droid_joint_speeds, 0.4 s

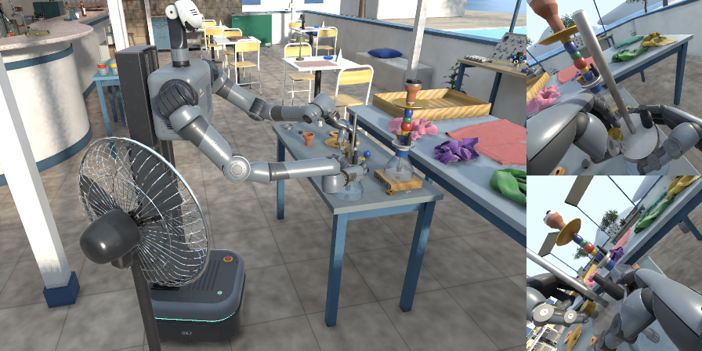R joints 36 9 -12 58 94 -42 12, 698 28 847, -6 99 -9, 99 5 -12, 80, tips 16 -4 124, 28 100 124, 6 84 124, -16 87 121. L joints 44 25 -40 87 21 -75 69, 691 63 889, 6 -25 -97, -97 -26 1, 19, tips 17 -28 123, 25 -63 124, 6 -64 124, -13 -40 64. Torso joints 620. Base. Camera 457 -1365 1492, -7 89 -45, 100 8 -1

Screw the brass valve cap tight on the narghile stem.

[0.00, 0.00, 0.00, 0.01, 0.00, 0.00, 0.00, 0.33, 0.000, 0.000, 0.000, 0.000, 0.000, 0.000, 0.000, 0.000, 0.000, 0.000, 0.000, 0.000, 0.10, 0.20, 0.10, -0.13, 1.00, 0.39, -1.39, 0.95, -0.002, 0.037, 0.010, 0.001, -0.013, 0.003, 0.000, -0.017, 0.006, 0.000, 0.000, 0.002, 0.000, 0.000, 0.000, 0.000]
